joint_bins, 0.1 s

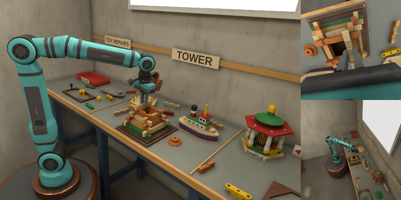R joints 14 -9 110 1 81 -39, 545 -115 150, -3 3 -100, -41 91 4, 15. Base. Camera 155 -1129 636, 36 85 -40, 93 -38 4

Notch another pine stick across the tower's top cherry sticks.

128 128 129 128 127 128 0 128 128 128
